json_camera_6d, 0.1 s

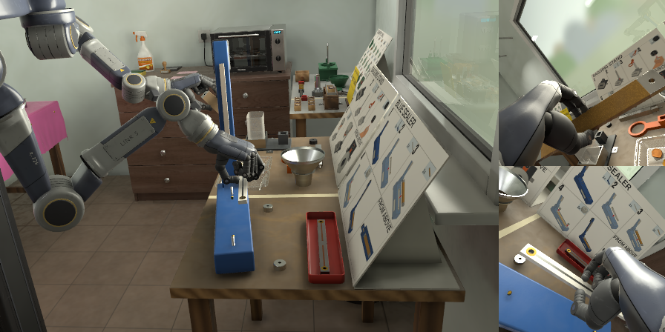R -12 41 1035, 16 91 37, 99 -16 -5, 6, tips 18 32 106, 18 61 108, 6 44 65, -10 41 58, -22 41 53. L -110 -197 1408, 72 54 44, -63 77 7, 27, tips 15 -26 124, 23 -67 125, 6 -68 125, -10 -43 56, -22 -42 51. Base. Camera 554, -7 -93 -37
{"right": {"position": [-0.012, 0.041, 1.035], "rotation": [-0.011, -0.375, 0.927, 0.987, -0.155, -0.052], "gripper": 0.006, "thumb": [0.018, 0.032, 0.106], "index": [0.018, 0.061, 0.108], "middle": [0.006, 0.044, 0.065], "ring": [-0.010, 0.041, 0.058], "little": [-0.022, 0.041, 0.053]}, "left": {"position": [-0.110, -0.197, 1.408], "rotation": [0.303, 0.331, -0.894, -0.628, 0.774, 0.073], "gripper": 0.027, "thumb": [0.015, -0.026, 0.124], "index": [0.023, -0.067, 0.125], "middle": [0.006, -0.068, 0.125], "ring": [-0.010, -0.043, 0.056], "little": [-0.022, -0.042, 0.051]}, "base": [0.000, 0.000, 0.000]}

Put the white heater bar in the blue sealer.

{"right": {"position": [-0.038, 0.070, 1.039], "rotation": [-0.037, -0.374, 0.927, 0.987, -0.156, -0.024], "gripper": 0.002, "thumb": [0.018, 0.034, 0.105], "index": [0.019, 0.057, 0.106], "middle": [0.006, 0.044, 0.066], "ring": [-0.010, 0.041, 0.058], "little": [-0.021, 0.040, 0.053]}, "left": {"position": [-0.110, -0.197, 1.408], "rotation": [0.303, 0.331, -0.894, -0.629, 0.774, 0.073], "gripper": 0.012, "thumb": [0.017, -0.044, 0.119], "index": [0.023, -0.058, 0.122], "middle": [0.006, -0.061, 0.123], "ring": [-0.011, -0.043, 0.055], "little": [-0.021, -0.041, 0.051]}, "base": [0.000, 0.000, 0.000]}
